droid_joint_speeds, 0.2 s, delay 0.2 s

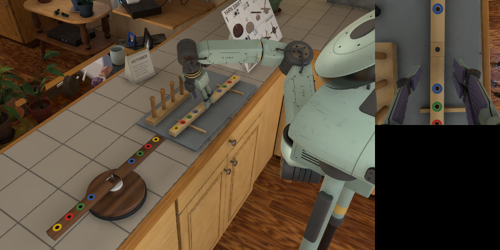R joints 61 115 -80 104 -78 105 129, 694 -107 75, 3 -32 -95, -100 -8 0, 57. Torso joints 618. Base. Camera -13 738 869, 52 -56 -64, -75 -66 -3

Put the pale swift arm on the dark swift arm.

[0.00, -0.01, -0.01, 0.01, -0.01, -0.01, 0.01, 0.53, 0.000, 0.000, 0.000, 0.00]
